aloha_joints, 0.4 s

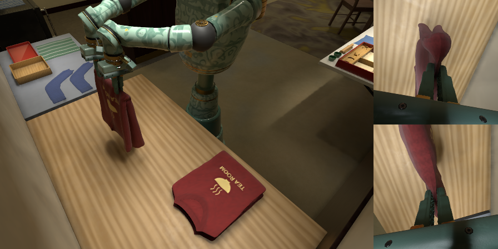R joints 79 6 -71 56 102 -112 -6, 578 -55 422, 14 1 -99, 99 -2 14, 7. L joints 87 14 -87 63 111 -102 -10, 574 91 418, 13 1 -99, 99 -1 13, 7. Torso joints 569. Base. Camera 810 779 949, -44 -52 -73, -77 64 0
[1.511, 0.243, -1.526, 1.095, 1.945, -1.785, -0.170, 0.07, 1.385, 0.104, -1.245, 0.985, 1.779, -1.961, -0.098, 0.06, 0.569, 0.000, 0.000, 0.000]

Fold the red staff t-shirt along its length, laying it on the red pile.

[1.511, 0.247, -1.526, 1.098, 1.945, -1.784, -0.172, 0.06, 1.386, 0.102, -1.246, 0.984, 1.779, -1.962, -0.095, 0.06, 0.569, 0.000, 0.043, 0.002]
